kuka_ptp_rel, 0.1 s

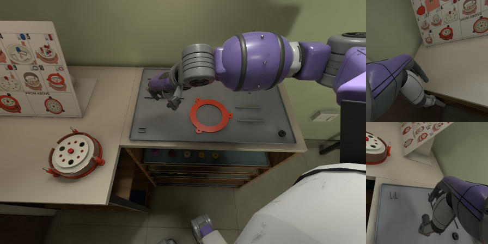R joints 71 57 -72 123 38 -59 46, 447 -139 89, 0 0 -100, 91 42 0, 19, tips 16 23 108, 17 71 108, 7 43 73, -10 40 65. L joints 97 92 -95 111 57 -42 46, 441 445 132, 0 0 -100, -98 -18 0, 22, tips 15 -21 124, 15 -72 125, 6 -43 74, -10 -40 66. Torso joints 462. Base. Head -29 60. Camera 131 -33 532, 44 -25 -86, -49 -87 0

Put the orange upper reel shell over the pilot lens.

R: PTP_REL {A1 -1.75, A2 2.97, A3 0.88, A4 -0.19, A5 -1.21, A6 0.88, A7 3.28}
R: GRIP(27.7)
R: SET_thumb({thumb_x -0.9, thumb_y -5.9, thumb_z 0.0})
R: SET_index({index_x -1.1, index_y 5.3, index_z -0.9})
L: PTP_REL {A1 -0.10, A2 -0.12, A3 -0.11, A4 -0.13, A5 -0.09, A6 0.10, A7 0.08}
L: GRIP(21.4)
